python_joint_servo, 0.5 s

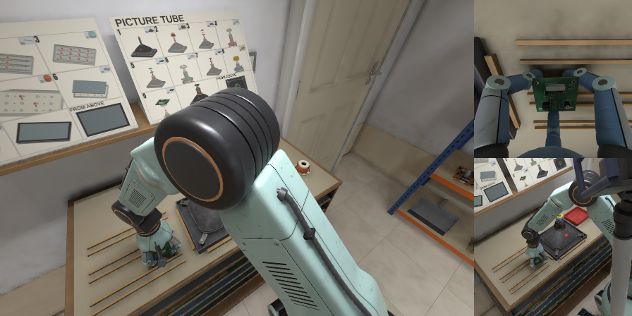R joints -28 26 108 -7 37 -26, 393 223 30, 0 0 -100, 51 86 0, 31, tips 0 -26 145, 21 12 144, -18 11 144. Torso joints 207. Base. Camera 47 165 662, 63 -40 -67, -54 -84 0
arm.servo_j([-0.488, 0.454, 1.884, -0.130, 0.651, -0.453])
arm.gripper.move(0.031)
arm.move_thumb(0.000, -0.026, 0.145)
arm.move_index(0.021, 0.012, 0.144)
arm.move_middle(-0.018, 0.011, 0.144)
torso.move(0.207)
base.move(0.000, 0.000, 0.000)

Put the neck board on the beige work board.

arm.gripper.move(0.044)
arm.move_thumb(0.000, -0.034, 0.146)
arm.move_index(0.028, 0.016, 0.145)
arm.move_middle(-0.026, 0.016, 0.145)
